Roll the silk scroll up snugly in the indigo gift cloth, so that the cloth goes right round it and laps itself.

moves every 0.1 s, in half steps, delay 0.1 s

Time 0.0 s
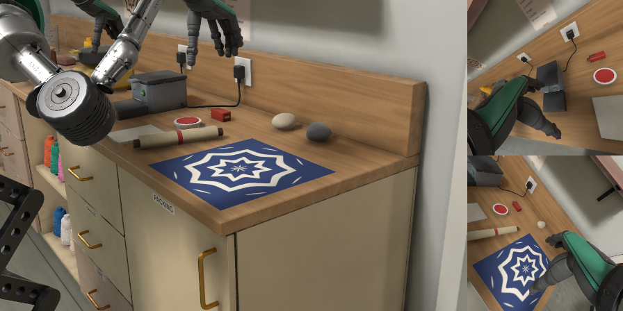C521 R485545521501600501552499585096t515488623i521606624m504606625r487607622l472604602e437553450 L412553613500600499448499415096t515512623i521394624m504394625r487393622l472396602e322520625

hold
B500498499
B498494496
B496488491
B494482487
B493476483
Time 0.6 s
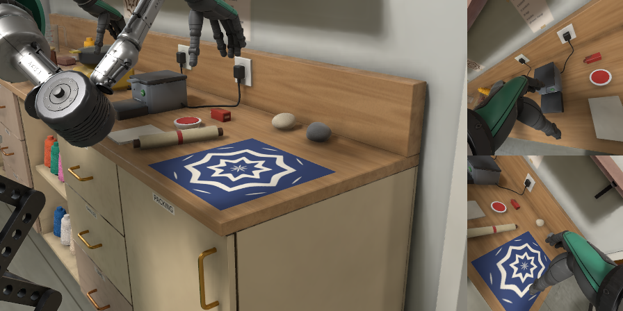C521 R487544516501600500554499584096t515488623i521606624m504606625r487607622l472604602e438553447 L416553610500600499446499416096t515512623i521394624m504394625r487393622l472396602e325520623

B491471480
B489466476
R501500498 B488462473
B487459470
B486456469
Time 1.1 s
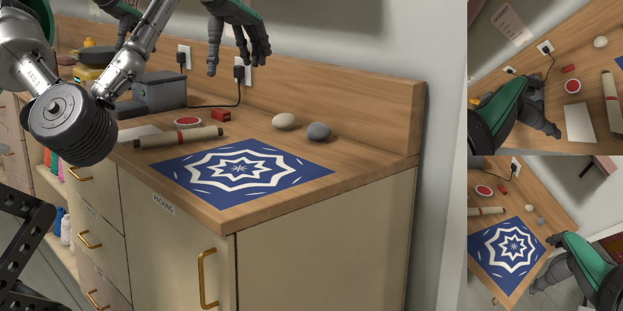C521 R499545488501600500561499579096t515488623i521606624m504606625r487607622l472604602e443553426 L436553588500600499439499421096t515512623i521394624m504394625r487393622l472396602e345520610

B485454467
B484452466
B484452466
B484452466
B485454467
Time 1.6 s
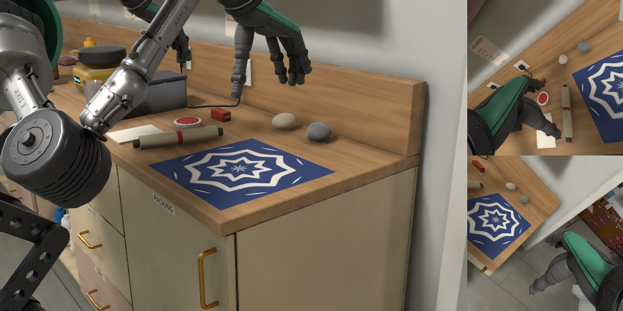C521 R511545447501600500570499571096t515488623i521606624m504606625r487607622l472604602e447553393 L461553554499600499430499429096t515512623i521394624m504394625r487393622l472396602e373520588

B486456468
B487458470
B487461472
B489465476
L497498501 B491470479
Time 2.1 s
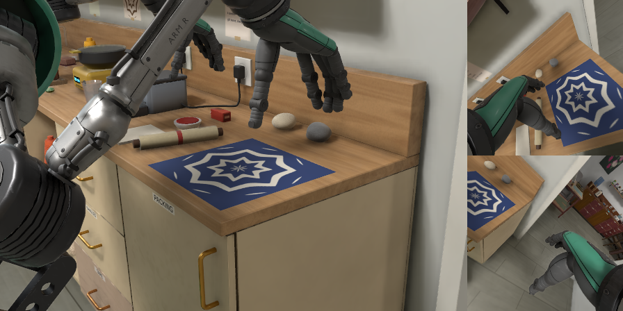C521 R517545409501600500578499563096t515488623i521606624m504606625r487607622l472604602e447553362 L479553521499600500422499437096t515512623i521394624m504394625r487393622l472396602e396520564

B492475482
B494481486
B496487490
B498492495
hold
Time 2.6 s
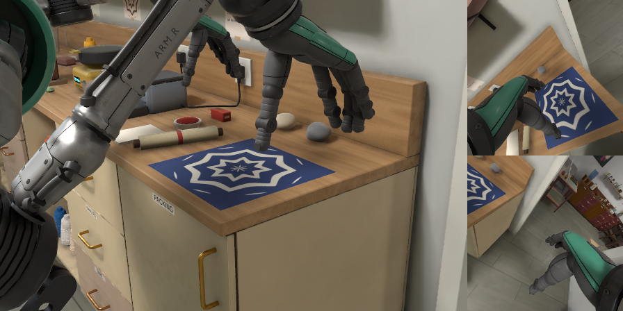C521 R518545391501600501581499558096t515488623i521606624m504606625r487607622l472604602e446553345 L487553504499600500419499442096t515512623i521394624m504394625r487393622l472396602e407520551

hold
hold
hold
hold
hold
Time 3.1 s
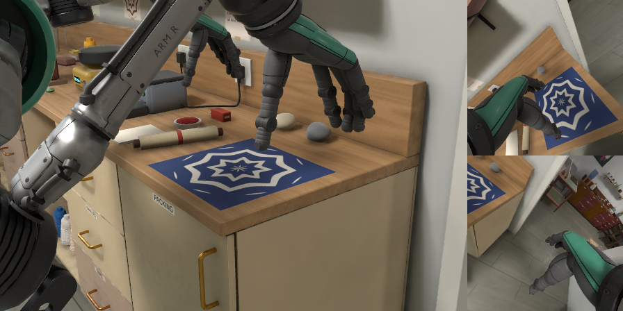C521 R518545391501600500581499558096t515488623i521606624m504606625r487607622l472604602e446553345 L487553505499600499419499442096t515512623i521394624m504394625r487393622l472396602e408520550

hold
hold
R498504508t500502501i500498501m500498500r500498500l500499501 L496504511500494500500t500498501i500502501m500502500r500502500l500501501
R494510518t500507501i500493501m500492500r500492500l500495503 L491508523500488500500t500493501i500507501m500508500r500508500l500505503
R490518536t500511501i500489501m500488500r500488500l500492504 L483518541500476500500t500489501i500511501m500512500r500512500l500508504
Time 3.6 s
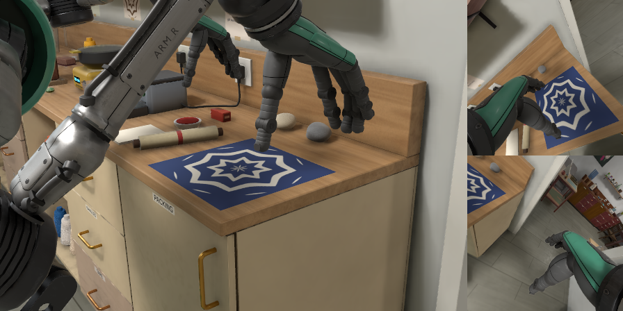C521 R518545392501600500581499558096t515489623i521604625m504605625r487605622l472603603e446553344 L486553506499600500421499439096t515511623i521396625m504395625r488395622l472396603e408520550

R488528553t500512500i500487500m500488500r500488500l501492504 L474528561500464500500t500488500i500513500m500512500r500512500l500508504
R484540572t500512500i500489500m500488500r500488500l501492504 L466536582500454500500t500488500i500511500m500512500r500512500l501508504
R478548585t500512500i500489500m500488500r500488500l500492503 L461540598500446500500t500490501i500504501m500503500r500506500l501506503e462516529
R476550593t500507500i500490500m500488500r500489500l500491502 L458546603500442500500t500497500i500501500m500501500r500501500l501500500e461506528
R477552595500500500500t500506500i500496500m500495500r500495500l500493501 L460544604502442501500t500496500i500501500m500501500r500501500l500502501e462490526
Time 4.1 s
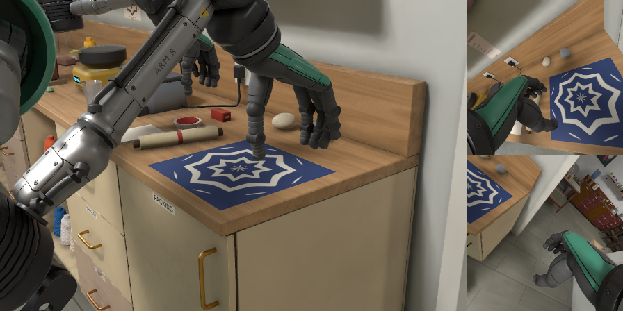C521 R514555409501600500581499558062t515508624i521585626m504585625r488585622l472590609e445554345 L478562526500600499450499413068t515493625i521411626m504410625r488411622l473409609e401524556

R477554595t500504500i500496500m500496500r500496500l500495500 L460544604502442501500t500483499i500509500m500506500e466482522
R477554595t500499500i500499500m500499500r500498500l500496500 L458544603502440501500t500501500i500500499m500502500r500502500l500501500e468494519
R478552596t500508500i500495500m500497500 L459544601501440498500i500499500m500501500l500501500e469496517
R478550596500502500500t500502500i500499500m500499500 L461546598501442498500l500501500e477498512
R478550594t500507500i500496500m500498500 L469548581502450501500e487510506
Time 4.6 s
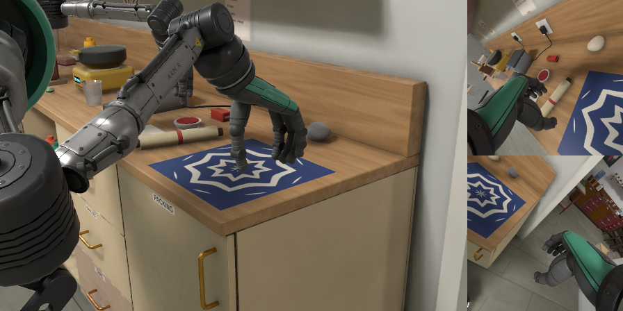C521 R507570435500600500581500559049t515514624i521578626m504579625r488580622l472582609e454545345 L467574553501600500503500400064t515491625i521413626m504413625r488412622l473410609e391522562

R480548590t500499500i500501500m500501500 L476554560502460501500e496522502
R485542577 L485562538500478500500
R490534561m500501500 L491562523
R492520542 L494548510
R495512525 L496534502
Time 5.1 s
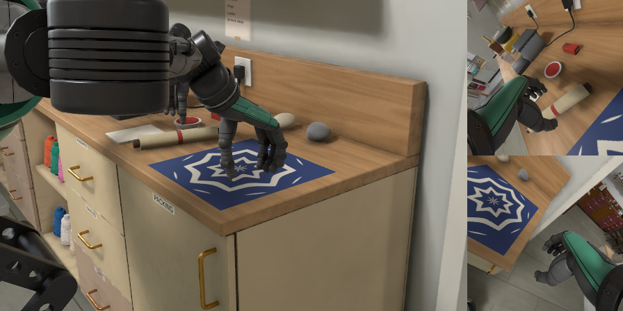C521 R502581456500600499581501558049t515515624i521579626m504580625r488580622l472582609e474517356 L462590565500600499527499404066t515493625i521413626m504413625r488413622l473411609e389528563

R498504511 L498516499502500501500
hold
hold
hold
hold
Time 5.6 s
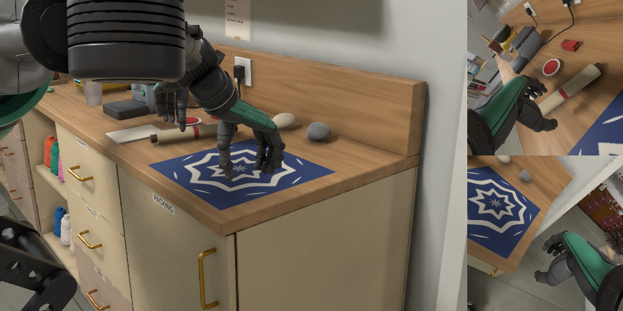C521 R502582458500600500581500558049t515515624i521579626m504580625r488580622l472582609e477512360 L462593566500600500527500404066t515493625i521413626m504413625r488413622l473411609e389530563

hold
hold
L508498507t500497500i500503500m500503500r500503500l500502500
L517498519t500491500m500502500
L531496534t500498500i500500499m500502500r500502500
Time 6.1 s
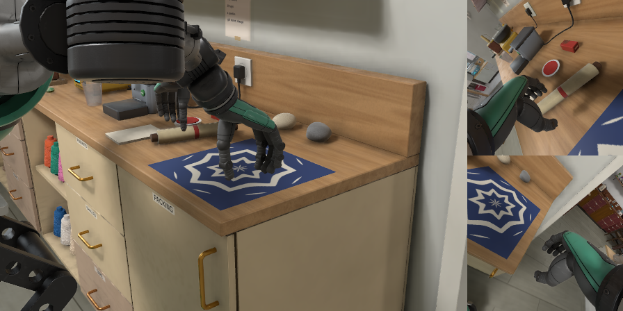C521 R502582458500600500581500558049t515515624i521579626m504580625r488580622l472582609e477512360 L463593567500600500527500404063t515492625i521414626m504415625r488414622l473412609e389530563

L539496544t500497500i500501500m500502500
L536498537501500498500t500503500m500501500e524494486
L523498525i500501500
L511496513m500499500
hold
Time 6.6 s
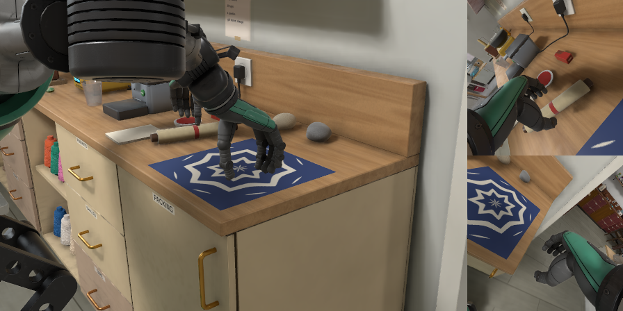C521 R502582458500600500581500558049t515515624i521579626m504580625r488580622l472582609e477512360 L471593575500600500527500404059t515490625i521416626m504416625r488415622l473413609e395529560

L500500500
hold
Lt500498500i500503500m500503500r500503500l500504500
L500508500t500496500i500505500m500505500r500505500l500506500
L500520500t500496500i500505500m500505500r500505500l500506500
L500530500t500496500i500505500m500505500r500505500l500506500
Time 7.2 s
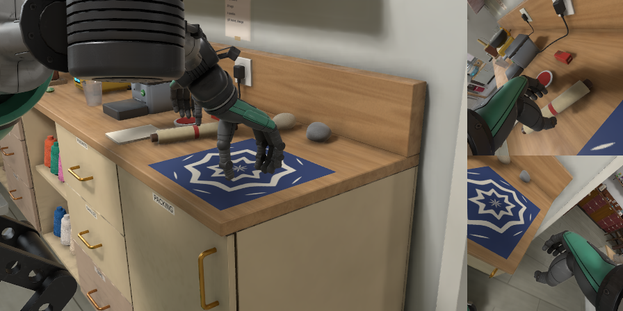C521 R502582458500600500581500558049t515515624i521579626m504580625r488580622l472582609e477512360 L471594576500600500527500404054t515488625i521419625m504419625r488419622l473418609e395530560

L501534498t500496500i500505500m500505500r500505500l500506500
L499532497t500496500i500505500m500505500r500505500l500506500
L498526499t500496500i500505500m500505500r500505500l500506500
L499512502500500500500t500496500i500505500m500505500r500505500l500506500
Lt500495500i500505500m500505500r500505500l500505500
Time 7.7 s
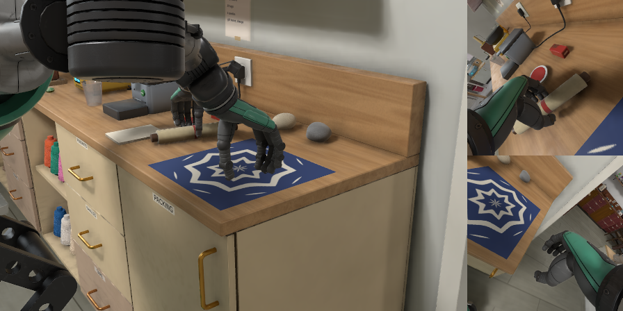C521 R502582458500600500581500558049t515515624i521579626m504580625r488580622l472582609e477512360 L471602575500600500527500404041t515482625i521427625m504427625r488426622l473427609e396534559

Lt500495500i500505500m500505500r500505500l500505500
Lt499500500i500505500m500505500r500505500l500505500
Li500501500m500505500r500505500l500505500
Li500499500m500505500r500505500l500505500
Lt500497500i500501500m500501500r500505500l500502500
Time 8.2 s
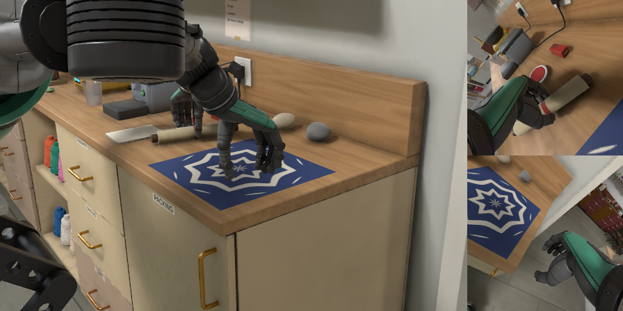C521 R502582458500600500581500558049t515515624i521579626m504580625r488580622l472582609e477512360 L471602575500600500527500404034t515482625i521432626m504434626r488434622l472435609e396534558

Lt501489498i500505499m500501499
Lt501483496i500509498m500502498
Lt501479495i500509497m500504498r500503499
L500500500t501481496i500510497m500505498r500504499
Lt500481496m500506498l500501500
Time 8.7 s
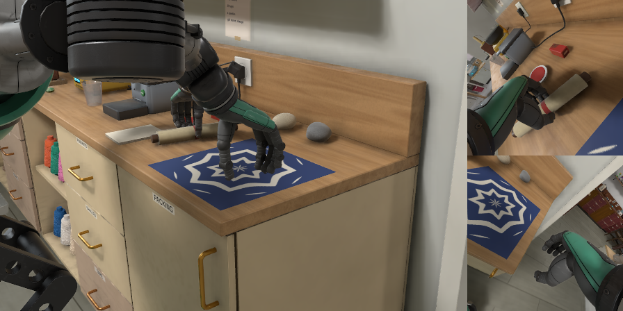C521 R502582458500600500581500558049t515515624i521579626m504580625r488580622l472582609e477512360 L471602575500600500527500404031t516479624i521433625m504434625r487436622l472437609e396534558

hold
Lm500505499
L498498499
L498490499
L501478498
L506460490500504500500
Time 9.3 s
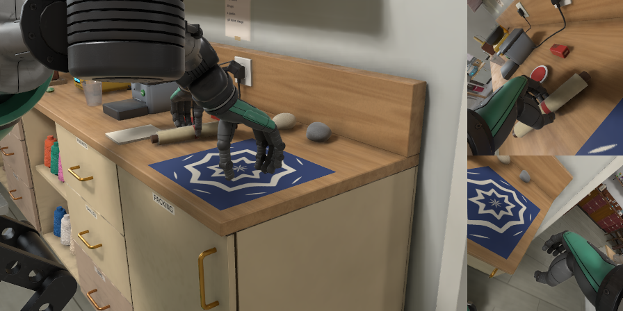C521 R502582458500600500581500558049t515515624i521579626m504580625r488580622l472582609e477512360 L471601575500600500527500404031t516479624i521433625m504434625r487437622l472438609e396534559

L511448477500510500500e503472502
L520456458500526500500
L525474441499544502500t499481496r501505498
L532488429499552502500
L537494422500554500500
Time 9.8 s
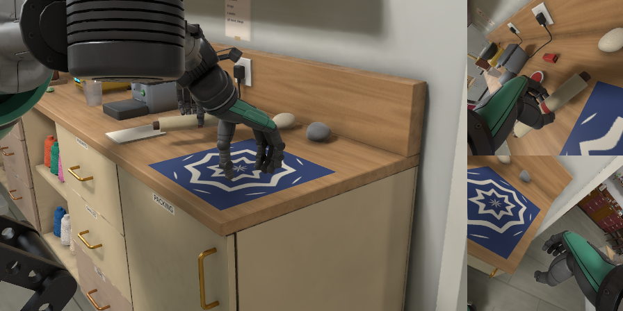C521 R502582458500600500581500558049t515515624i521579626m504580625r488580622l472582609e477512360 L476591565500600500504500400031t516479624i521433625m504435625r488437622l472438609e395529559

L539498418500556500500e510492494
L536500419500556500500e511490493
Re501506498 L536498419500554500500e514494492
L536498419500554500500e515498490
L536500419500554500500e516500489
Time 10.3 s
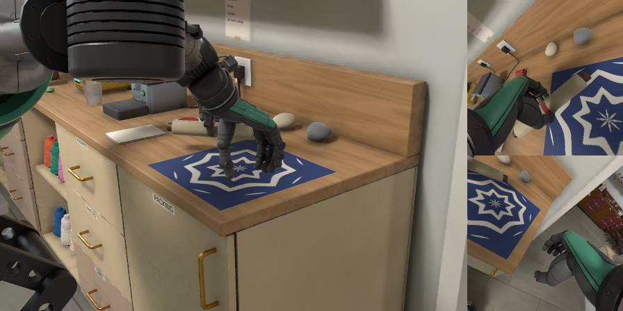C521 R502582458500600500581500558049t515515624i521579626m504580625r488580622l472582609e477512360 L486591544499600500454500411031t516479625i521433625m504435625r488437622l472438609e398527557

L536498419498554499500e517498487
L536500419498554499500e517498487
L534502422500552500500
L526518443500540500500
L517538463500524500500
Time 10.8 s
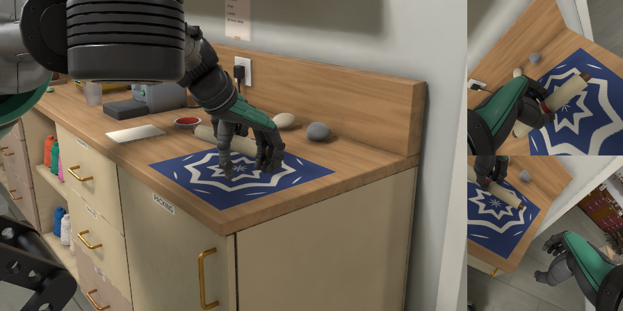C521 R502582458500600500581500558049t515515624i521579626m504580625r488580622l472582609e477512360 L496592522500600501417500444031t516479625i521433625m504435625r488437622l472438609e404527554

L507542483500512500500
L500536496
L500526500498500499500
L498518499
L499508502
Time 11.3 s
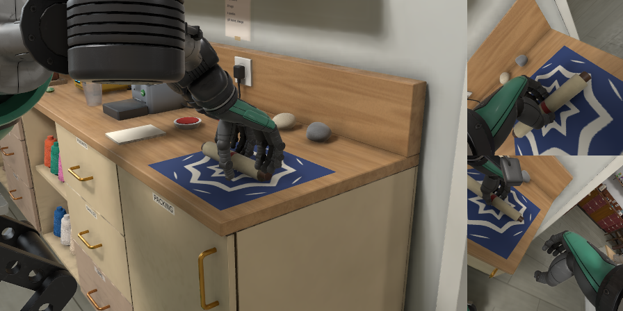C521 R502582458500600500581500558049t515515624i521579626m504580625r488580622l472582609e477513360 L497601519500600500413500450031t516479625i521433625m504435625r488437622l472438609e406532551

Lt498481496r500504499
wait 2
Lt499490498i500505499m500502499r500502499
Lt501500500i500501500m500501500r501500500
Lt500501500i500499500m500499500r500499500l500499500
Lt500501500i500498500m500498500r500498500l500498500
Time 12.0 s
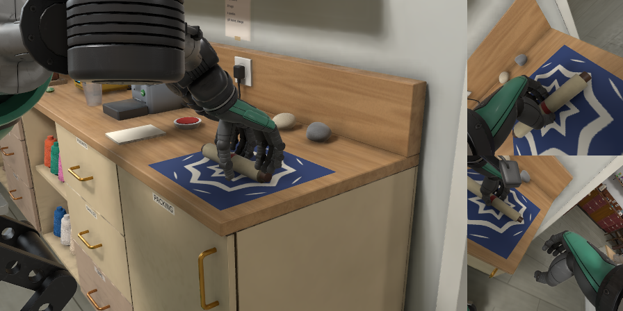C521 R502582458500600500581500558049t515515624i521579626m504580625r488580622l472582609e477513360 L497602519500600500413500450033t516481625i521433625m504434626r488437622l472438609e406533551

Lt500501500i500497500m500497500r500497500l500497500
Lt500502500i500497500m500497500r500497500l500496500
Lt499507500i500492500m500489500r500490500l500488500
Lt499505500i500491500m500489500r500489500l500485501
Lt499502500r500489500l500487500
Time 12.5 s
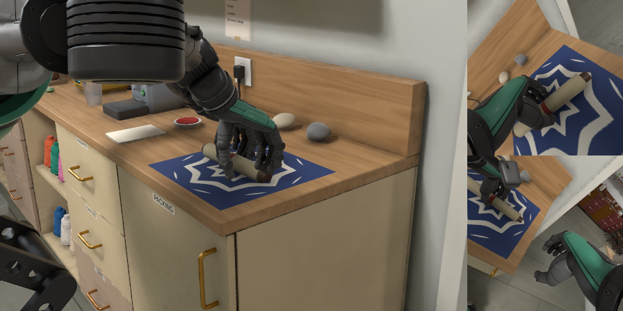C521 R502582458500600500581500558049t515515624i521579626m504580625r488580622l472582609e477513360 L497602519500600500413500450045t515486625i521426625m504426626r488429622l472428609e406533551

hold
hold
hold
Lt500499500
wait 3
L500494500
L500486500
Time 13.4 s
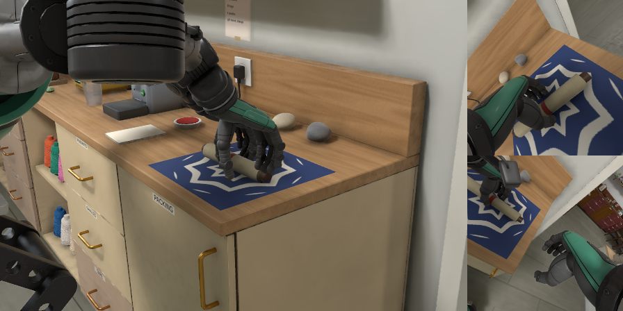C521 R502582458500600500581500558049t515515624i521579626m504580625r488580622l472582609e477513360 L497602519500600500413500450050t515486625i521421625m504421626r488420622l472418609e406533551

L500472500e501480503
L500456500
L493446500
L481448505500498500500
L462466510500496500500
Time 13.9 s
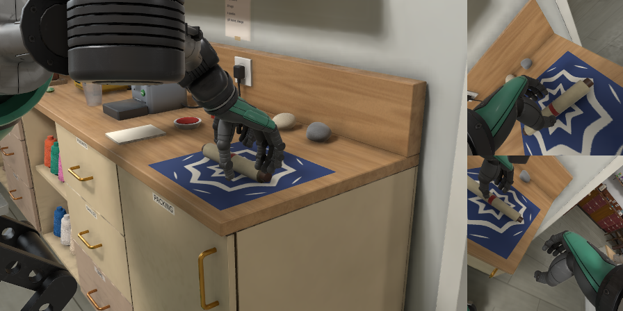C521 R502582458500600500581500558049t515515624i521579626m504580625r488580622l472582609e477513360 L496592520500600500413500450050t515486625i521421625m504421626r488420622l472418609e405528553

L439486517500496500500
R497502505 L420502523499494502500e442492540
R494506515 L412508523499494502500e436492539
R488514532 L411508525499494502500e429496537
R480522553501500498500 L413508526500494500500e428500532
